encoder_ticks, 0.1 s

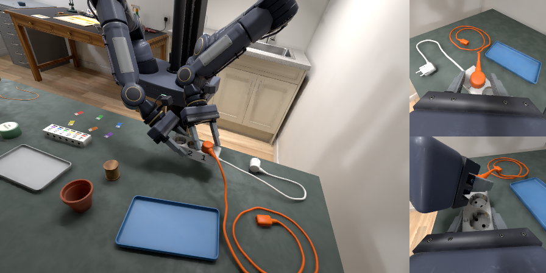R joints -34 74 -1 77 76 33 53, 449 292 74, -5 83 -55, 100 6 0, 55. L joints 39 39 37 131 53 -74 138, 448 362 115, 52 59 -62, 75 -67 0, 58. Torso joints 529. Camera 904 455 500, -77 -18 -61, -35 92 16
1665,2893,2041,2925,2912,2423,2650,55,2490,2490,2465,3537,2649,1204,3618,58,529

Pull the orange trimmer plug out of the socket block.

1669,2892,2044,2926,2915,2424,2644,45,2497,2496,2461,3531,2638,1214,3620,18,529
